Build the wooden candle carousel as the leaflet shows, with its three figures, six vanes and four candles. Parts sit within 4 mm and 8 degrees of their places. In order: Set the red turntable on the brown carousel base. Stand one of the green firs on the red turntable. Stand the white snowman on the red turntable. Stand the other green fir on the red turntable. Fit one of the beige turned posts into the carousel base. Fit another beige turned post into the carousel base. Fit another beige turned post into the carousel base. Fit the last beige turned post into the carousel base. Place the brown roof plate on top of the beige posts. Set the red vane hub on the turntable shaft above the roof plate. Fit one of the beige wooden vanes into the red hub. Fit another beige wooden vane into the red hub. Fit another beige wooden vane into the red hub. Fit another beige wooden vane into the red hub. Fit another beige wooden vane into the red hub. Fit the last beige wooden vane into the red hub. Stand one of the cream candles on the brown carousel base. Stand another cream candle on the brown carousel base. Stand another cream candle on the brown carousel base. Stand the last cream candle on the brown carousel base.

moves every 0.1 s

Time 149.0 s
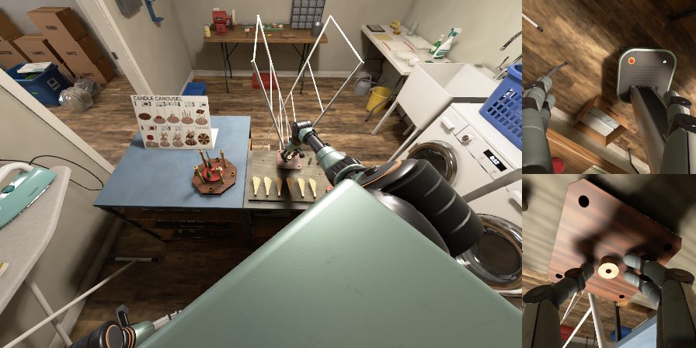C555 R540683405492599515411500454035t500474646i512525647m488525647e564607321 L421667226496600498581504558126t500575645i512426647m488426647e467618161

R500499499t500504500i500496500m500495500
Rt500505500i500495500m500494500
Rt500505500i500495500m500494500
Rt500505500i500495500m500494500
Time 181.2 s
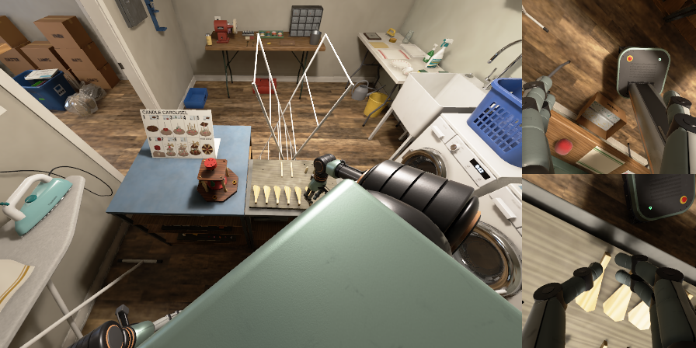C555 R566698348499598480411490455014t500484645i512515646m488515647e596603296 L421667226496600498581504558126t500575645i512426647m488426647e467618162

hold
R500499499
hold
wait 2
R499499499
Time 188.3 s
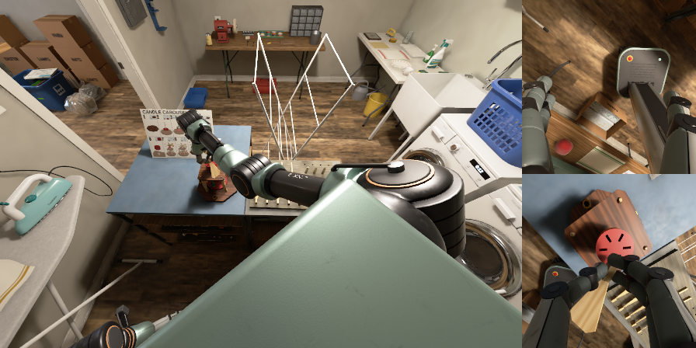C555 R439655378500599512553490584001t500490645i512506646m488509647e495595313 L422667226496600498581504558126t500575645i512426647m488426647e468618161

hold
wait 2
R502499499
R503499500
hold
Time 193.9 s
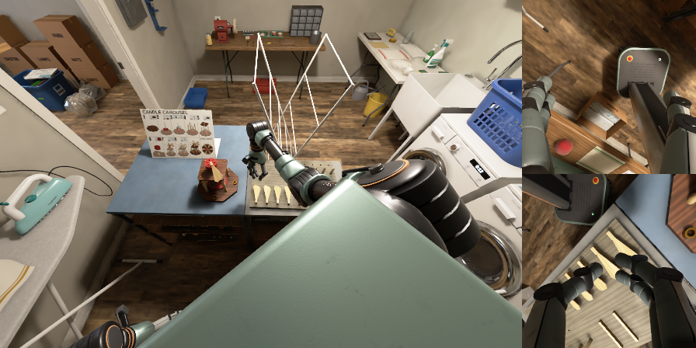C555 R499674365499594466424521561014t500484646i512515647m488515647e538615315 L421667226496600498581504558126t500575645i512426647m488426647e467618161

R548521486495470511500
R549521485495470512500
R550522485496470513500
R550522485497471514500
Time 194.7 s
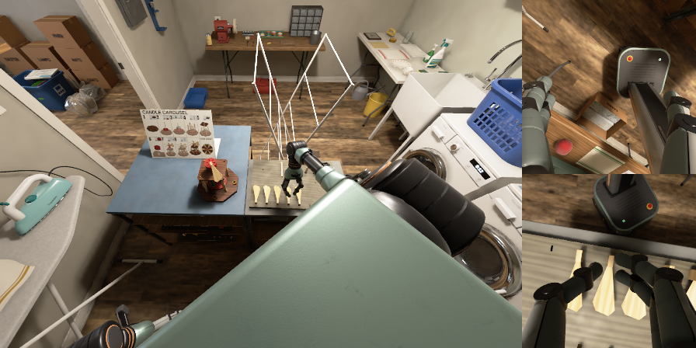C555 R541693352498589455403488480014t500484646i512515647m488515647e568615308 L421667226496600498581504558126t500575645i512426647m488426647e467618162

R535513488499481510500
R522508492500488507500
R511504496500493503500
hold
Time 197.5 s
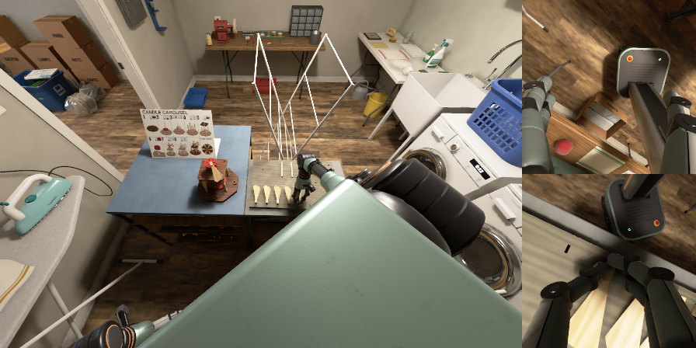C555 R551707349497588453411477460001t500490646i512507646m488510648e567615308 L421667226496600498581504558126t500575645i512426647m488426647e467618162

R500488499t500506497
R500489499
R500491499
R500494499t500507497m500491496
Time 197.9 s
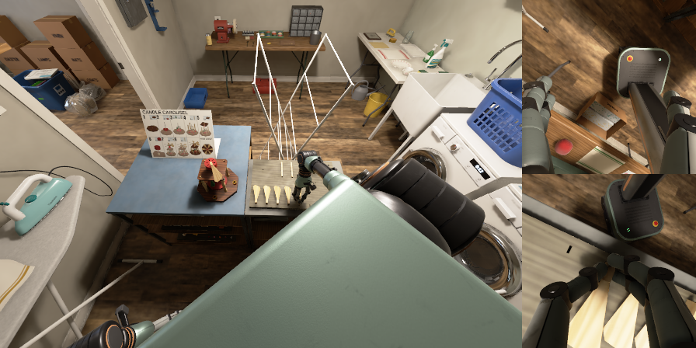C555 R551703349497589454411477460001t500490645i512506646m488509647e570615307 L421667226496600498581504558126t500575645i512426647m488426647e467618162

hold
hold
hold
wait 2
R499499499t500508497m500491496
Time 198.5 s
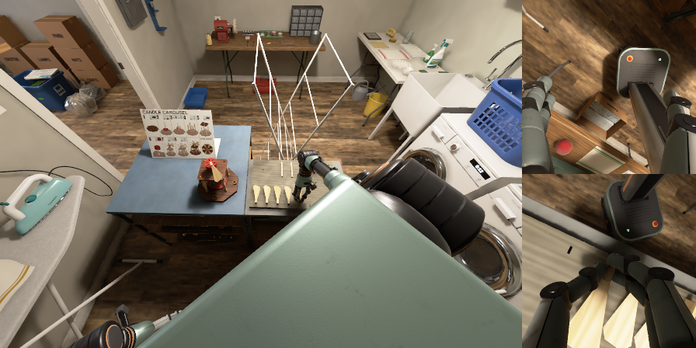C555 R551702349497588453411477460001t500490645i512506646m488509647e570615307 L421667226496600498581504558126t500575645i512426647m488426647e467618162

hold
Rm500490496
Ri500497499
Rt500508496
R500497499
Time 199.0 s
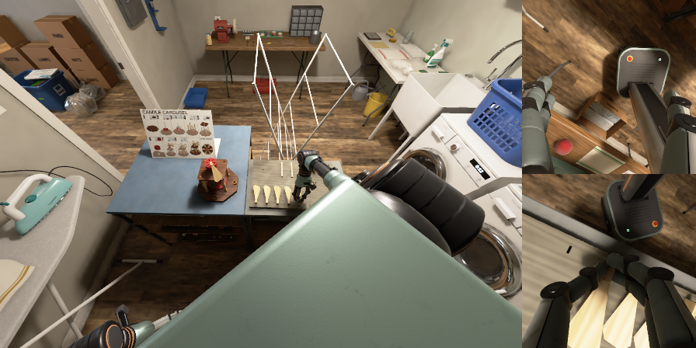C555 R551702349497588453411477460000t500490645i512506646m488509647e570615307 L421667226496600498581504558126t500575645i512426647m488426647e467618162

R499492499
R495486500500502499500
R485481503501507498500
R474479507502512497500
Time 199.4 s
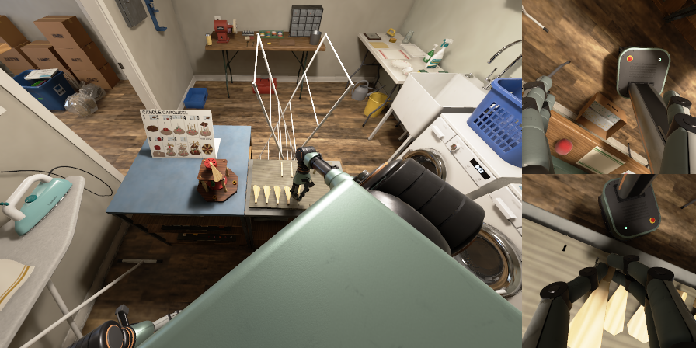C555 R546696350496589455408479467000t500490645i512506646m488509647e572614307 L421667226496600498581504558126t500575645i512426647m488426647e467618162

R463478510502515497500
R456477512502517498500
R453477513503517498500
R452477513503518498500
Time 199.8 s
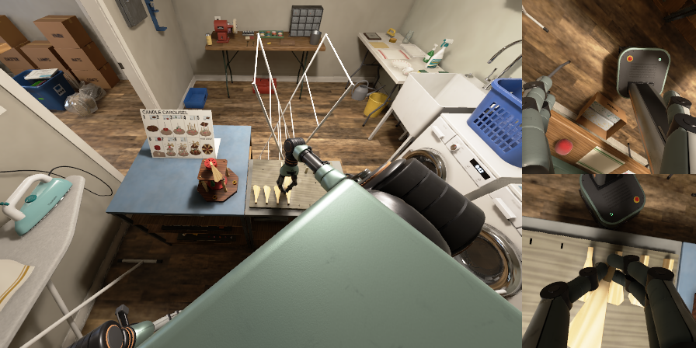C555 R528687356489591460402484490000t500490645i512506646m488509647e567615308 L421667226496600498581504558126t500575645i512426647m488426647e467618162

R453478512503518499500
R453477512504518500500
R453478512504518500500
R454478512503519500500
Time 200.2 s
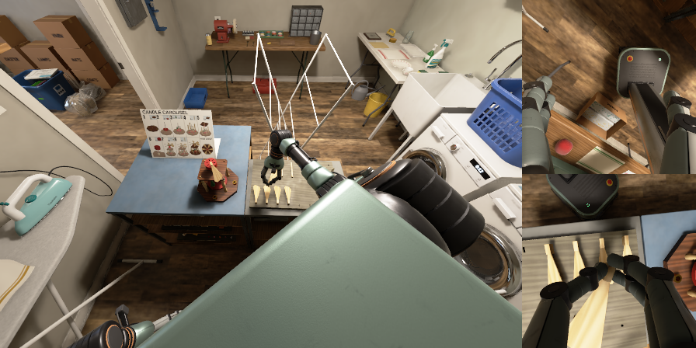C555 R507678362480593469402485516000t500490645i512506646m488509647e557617310 L421667226496600498581504558126t500575645i512426647m488426647e467618162

R454478512503519501500
R455479511503518501500i500499500m500489496
R456479511503518502500
R457478511503518503500
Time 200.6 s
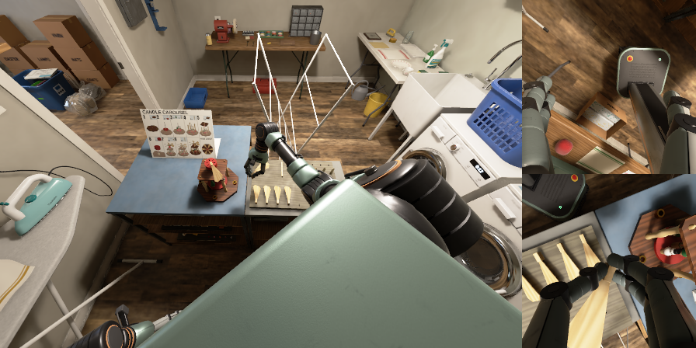C555 R487669368471594480411482542000t500490645i512506646m488509648e546617312 L421667226496600498581504558126t500575645i512426647m488426647e467618162

R457478510503519503500
R459480510503518503500
R459480510503518504500
R459480510503518504500
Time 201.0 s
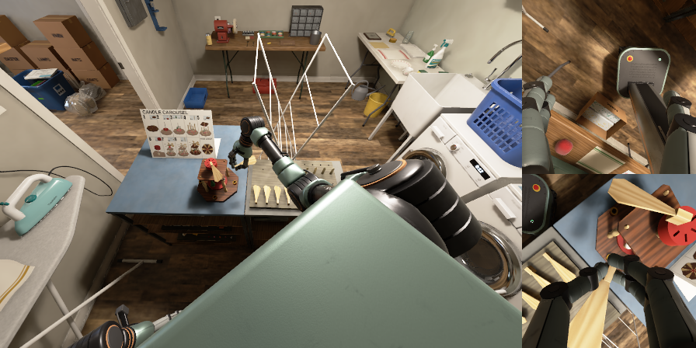C555 R469660374463593493427476563000t500490645i512506646m488509648e535617312 L421667226496600498581504558126t500575645i512426647m488426647e467618162

R460481509503518504500
R461482509502518505500
R462483508502518505500
R465486507503517505500
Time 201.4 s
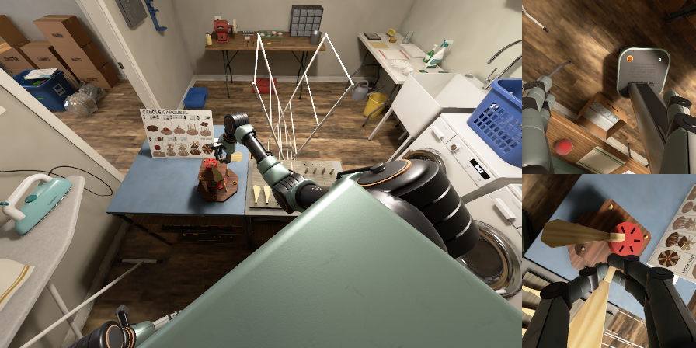C555 R451653378457590507448469580000t500490645i512506646m488509648e523615311 L421667226496600498581504558126t500575645i512426647m488426647e467618161

R473491506502514505500
R481497504501511504500
R490505502501507502500
R497510500
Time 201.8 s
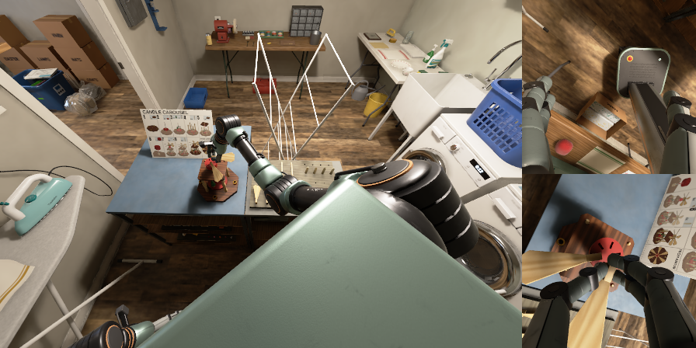C555 R444653381455588514461466586000t500490645i512506646m488509648e518614309 L421667226496600498581504558126t500575645i512426647m488426647e468618162

R501507499t500508497m500488495
hold
hold
hold
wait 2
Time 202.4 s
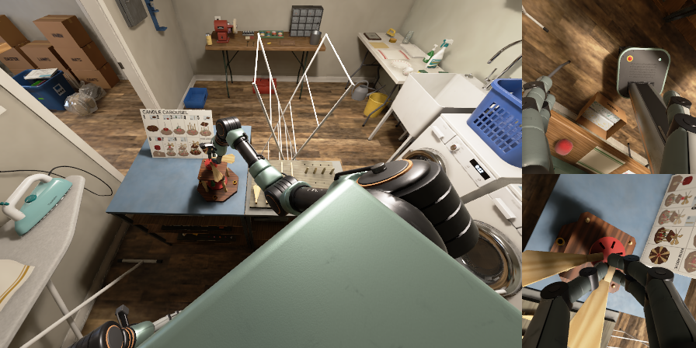C555 R444655381454588514461466586000t500490645i512506646m488509648e518614308 L421667226496600498581504558126t500575645i512426647m488426647e467618161

hold
R502499500
hold
R501499499
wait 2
R500500499501500501500
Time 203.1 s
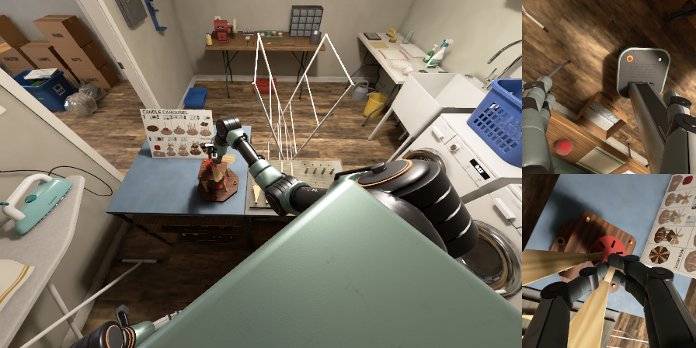C555 R444655381454588514461466586000t500490645i512506646m488509648e518614309 L421667226496600498581504558126t500575645i512426647m488426647e467618161

R500502498503500502500
R500502498503500502500
R501501499
hold
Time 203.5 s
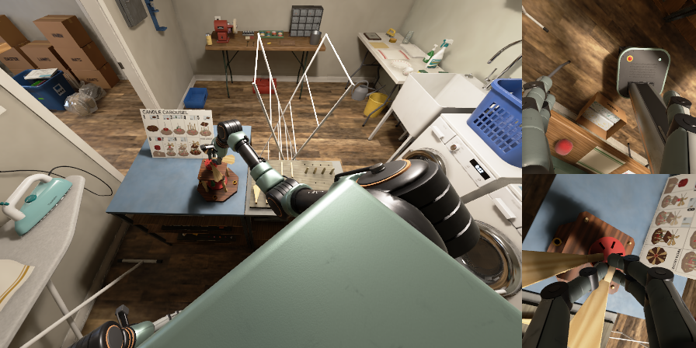C555 R444656380453586517462462584000t500490645i512506646m488509648e519616307 L421667226496600498581504558126t500575645i512426647m488426647e467618162

R501501500
hold
R500500499
R500500499
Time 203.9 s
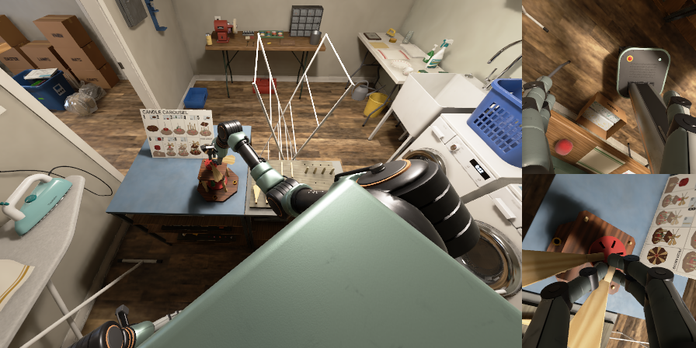C555 R444656381453586517462462584000t500490645i512506646m488509648e519616307 L421667226496600498581504558126t500575645i512426647m488426647e467618161

hold
R501500499
R501501499
hold
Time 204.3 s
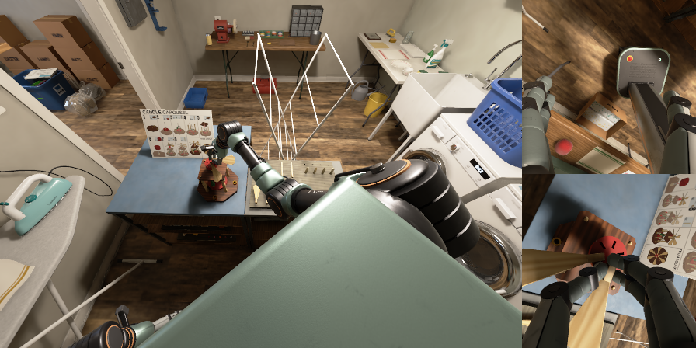C555 R444657381453586517462462584000t500490645i512506646m488509648e519616307 L421667226496600498581504558126t500575645i512426647m488426647e467618162

hold
R500502499
R500504499
R501505499
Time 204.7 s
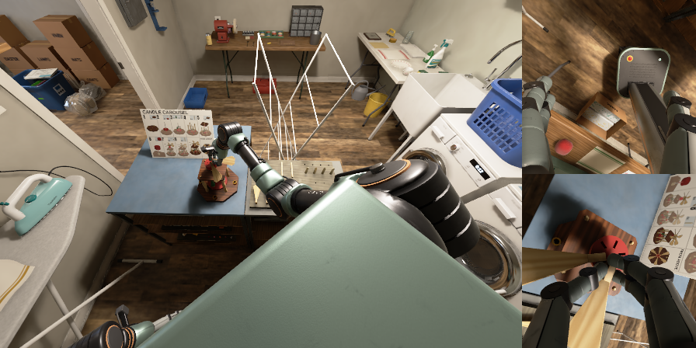C555 R444658381453586517462462584000t500490645i512506646m488509648e519616307 L421667226496600498581504558126t500575645i512426647m488426647e467618161

R501505500
R501503500
hold
Ri500499500m500487494
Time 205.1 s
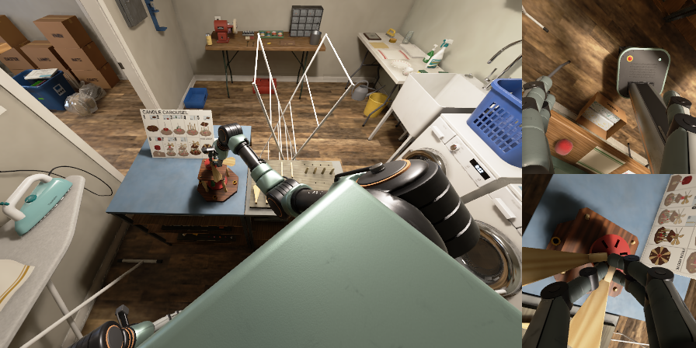C555 R444660381452586517462462584000t500490645i512506646m488509648e519616307 L421667226496600498581504558126t500575645i512426647m488426647e467618162

hold
Rt500506498m500490496
Rt500502499i500499500m500497499
Rt500499500i500501500m500501500
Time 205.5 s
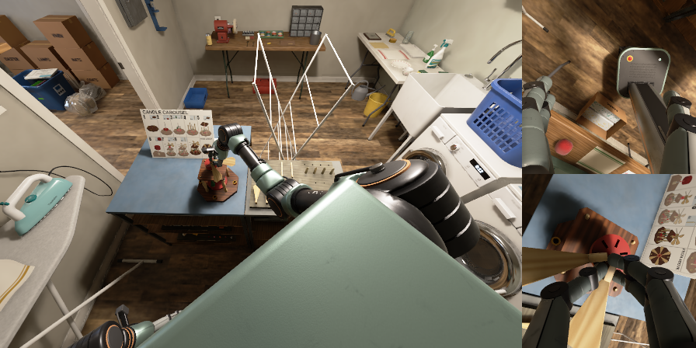C555 R444660381452586517462462584001t500490646i512507646m488510648e519616307 L421667226496600498581504558126t500575645i512426647m488426647e467618162

Rt500498500i500502500m500502500
Rt500497500i500504500m500503500
R500500499t500496500i500504500m500503500
hold
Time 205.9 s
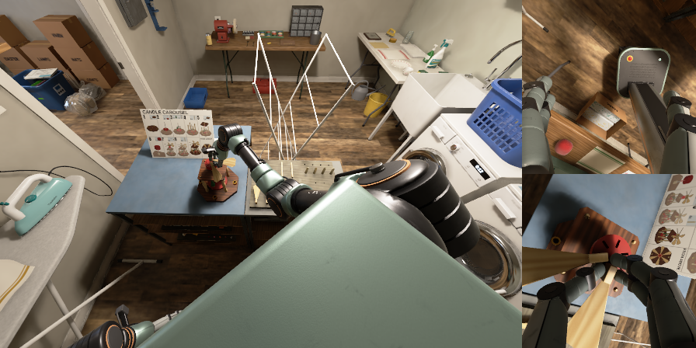C555 R444660381453586517462462584009t500486646i512510646m488513648e519616307 L421667226496600498581504558126t500575645i512426647m488426647e467618161

Rt500499500i500503500m500503499
R501497499m500501499
R501491499i500502500m500500499
R501484499
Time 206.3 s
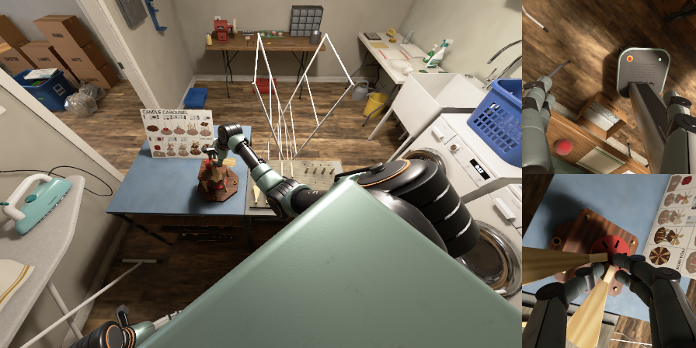C555 R444658381453586517462462584011t500486646i512513646m488514647e519616307 L421667226496600498581504558126t500575645i512426647m488426647e467618161

R502475499501499500500
R504471498501497499500
R511480495502493498500
R520494491503489496500
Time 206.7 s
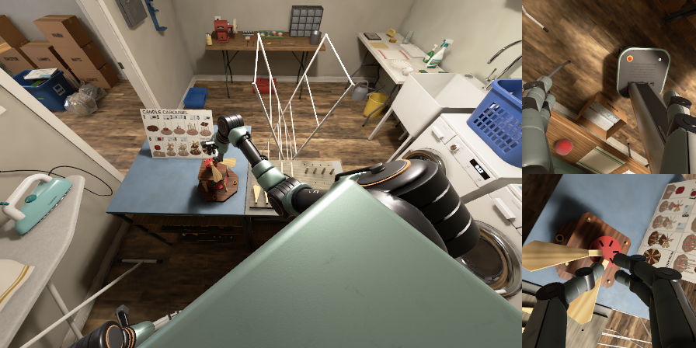C555 R447649379453587516455461580011t500486646i512513646m488514647e520616308 L422667226497600498581504558126t500575645i512426647m488426647e468618162

R529505488504486495500
R535509486505483494500t500498500i500502500m500501500
R539512485505482493500
R538513485504483493500
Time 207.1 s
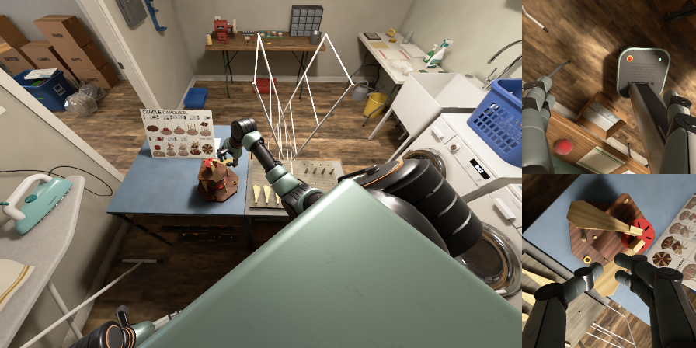C555 R462654373458590511433461564013t500484646i512515646m488515647e530620305 L421667226496600498581504558126t500575645i512426647m488426647e467618161

R538516485503483493500
R539518485503482493500
R538519486503482493500
R539520486503482492500
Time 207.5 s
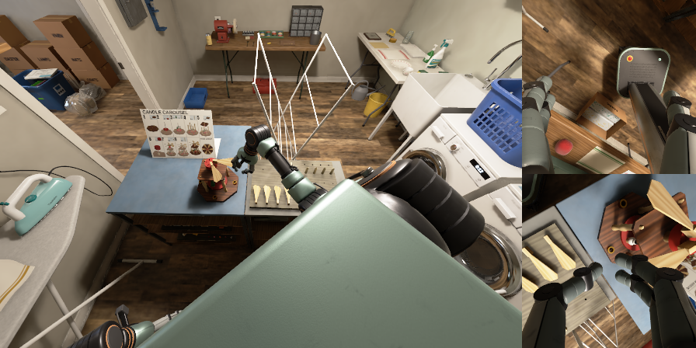C555 R479662367466594506415467541014t500484646i512515646m488515647e544623302 L421667226497600498581504558126t500575645i512426647m488426647e467618162

R540521487502482492500
R539523487502483492500
R540524487502483493500
R540524487502482493500
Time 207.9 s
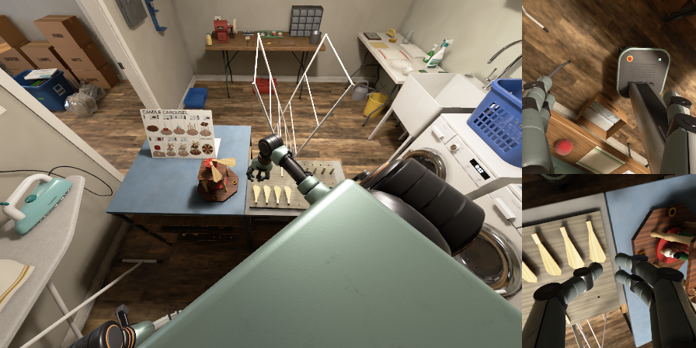C555 R496673361476597501404476516014t500484646i512515646m488515647e557623298 L421667226496600498581504558126t500575645i512426647m488426647e467618162

R539523488501482493500
R539524487501482493500
R540524487501482493500
R540523487501482493500
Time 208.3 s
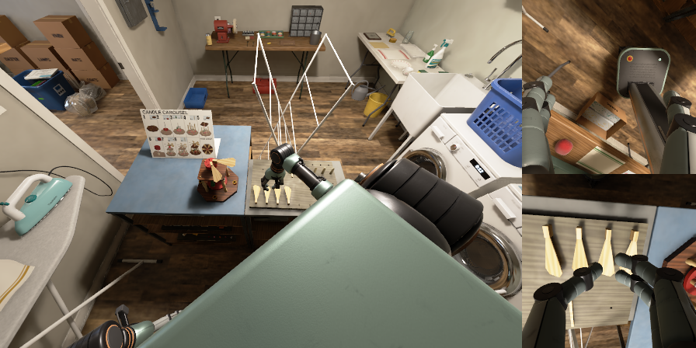C555 R514683356487599497402486489014t500484646i512515646m488515647e568621295 L421667226496600498581504558126t500575645i512426647m488426647e467618162

R540524487500482494500
R540524487500482494500
R538522488500483494500
R534520489500485495500
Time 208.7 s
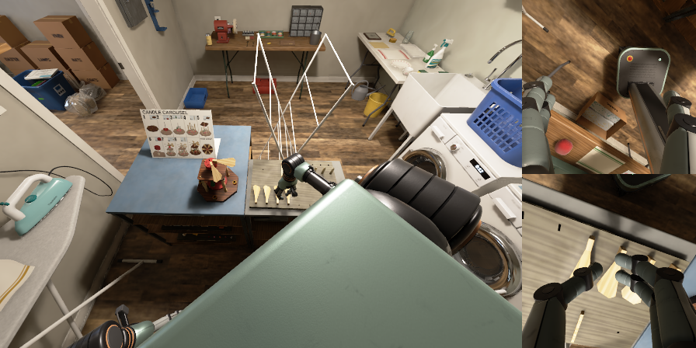C555 R531694351496600495407495463014t500484646i512515646m488515647e577619291 L421667226496600498581504558126t500575645i512426647m488426647e467618162

R526515492500489497500
R516509494500493498500
R507503496500497499500
R502500498500499499500
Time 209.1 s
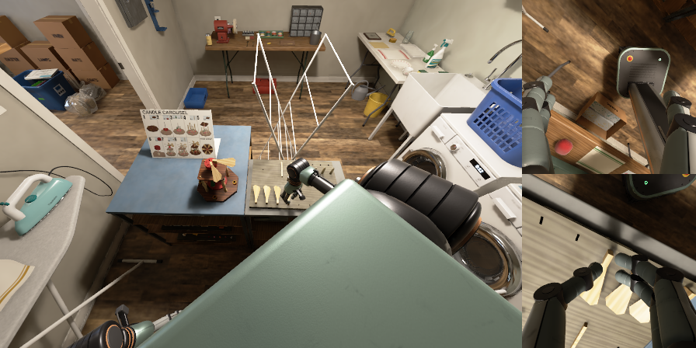C555 R537698349499600494411497455014t500484646i512515646m488515647e581617289 L421667226496600498581504558126t500575645i512426647m488426647e467618162

hold
hold
hold
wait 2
R499500500
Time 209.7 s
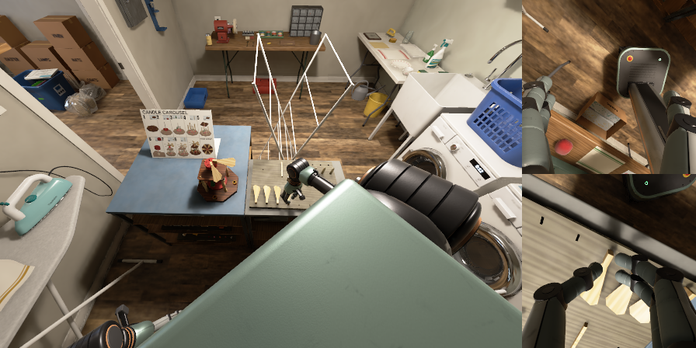C555 R537698349500600494411497455014t500484646i512515646m488515647e580618289 L421667226496600498581504558126t500575645i512426647m488426647e467618162

hold
hold
hold
R500504499
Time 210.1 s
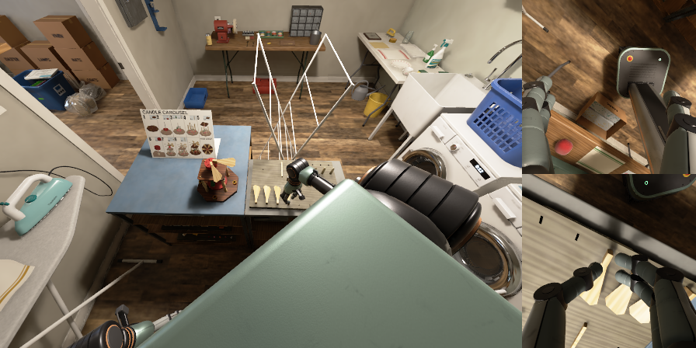C555 R537698349500600494411497455014t500484646i512515646m488515647e580618289 L421667226496600498581504558126t500575645i512426647m488426647e467618162

R500510499500499500500
R500516499500499499500
R500520499
R500518499
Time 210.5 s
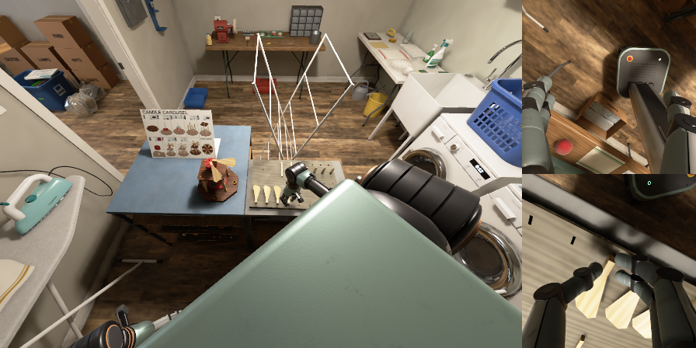C555 R537706349501600494411498454014t500484646i512515646m488515647e576620288 L421667226496600498581504558126t500575645i512426647m488426647e467618162

R499513499500500500500
R500506499
hold
hold
Rt500505500i500496500m500495500
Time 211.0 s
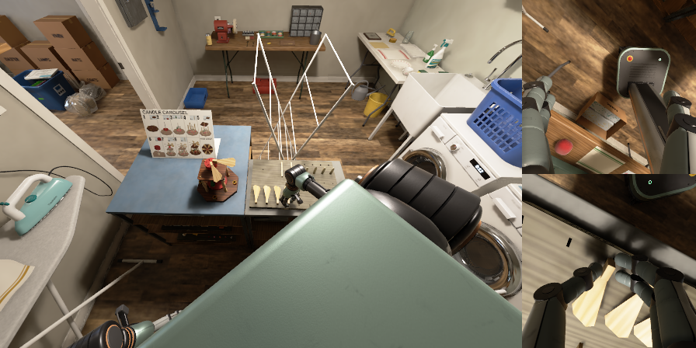C555 R537708349501600494411498454014t500484646i512515646m488515647e574621288 L421667226496600498581504558126t500575645i512426647m488426647e467618162

hold
Rt500505500i500496500m500495500
Rt500505500i500496500m500494500
Rt500500499i500496501m500494500
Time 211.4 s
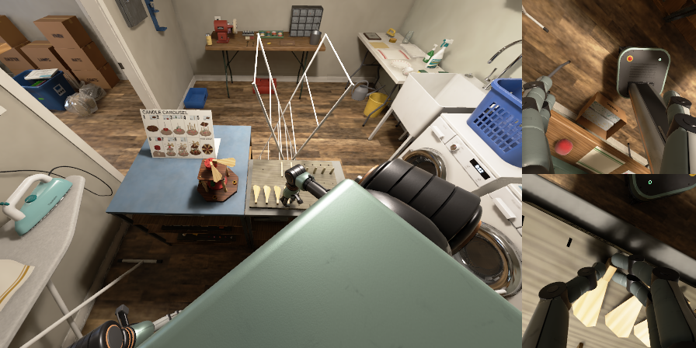C555 R537708349501600494411498454005t500488646i512511646m488510647e574621288 L421667226496600498581504558126t500575645i512426647m488426647e467618162

Rt500500499i500496500m500499499
Ri500495500m500500499
Rt500505499i500499499m500496499
Rt500508498i500497498m500493498
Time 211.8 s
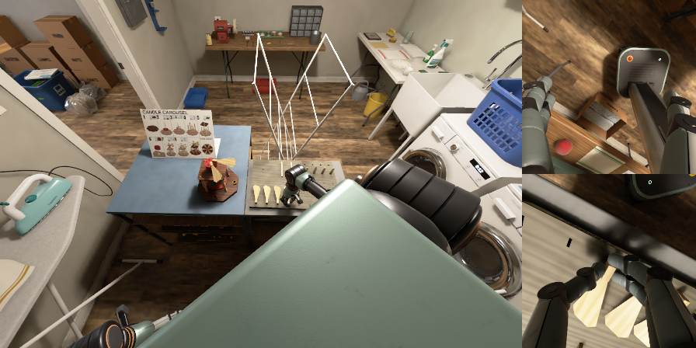C555 R537708349501600494411498454004t500488646i512507647m488510647e574621288 L421667226496600498581504558126t500575645i512426647m488426647e467618162

Rt500508497
R500498499m500493497
R500495499m500492497
R500492500t500506498
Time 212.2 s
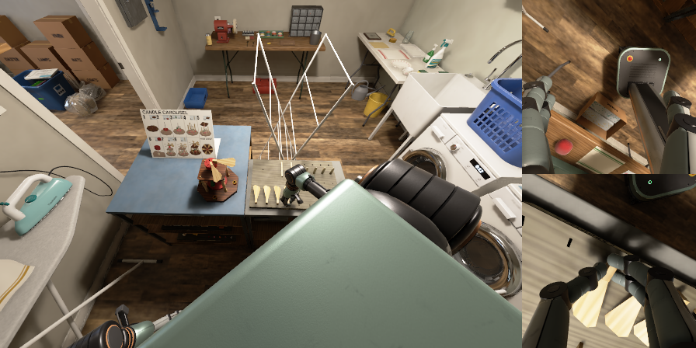C555 R537707348501600494411498454001t500490645i512506646m488509647e574621288 L421667226496600498581504558126t500575645i512426647m488426647e467618162

R500489499
R500488499
R500490500
R500494500
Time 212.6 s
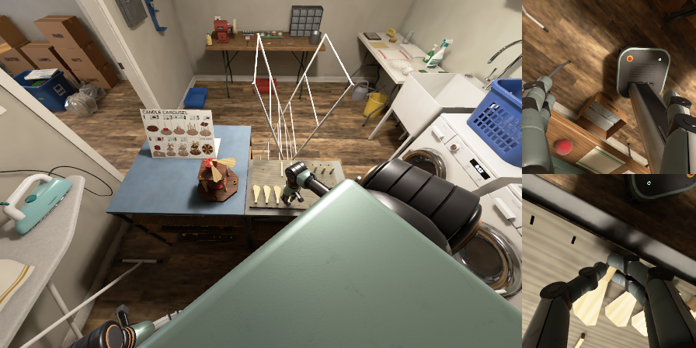C555 R537703349501600494411498454001t500489646i512506646m488509647e576620289 L421667226496600498581504558126t500575645i512426647m488426647e467619162

hold
hold
R498496503501500500500
R497492508504500500500
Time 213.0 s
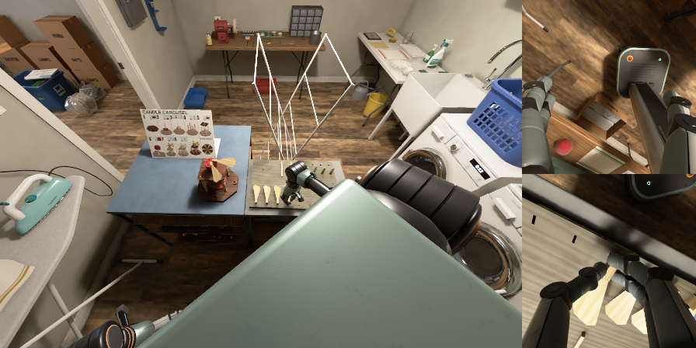C555 R537702349501600494411498454001t500489646i512506646m488509647e577620289 L421667226496600498581504558126t500575645i512426647m488426647e467618162

R494486516508500501500
R492482523511500501500
R489477529514500501500
R488475532515500501500
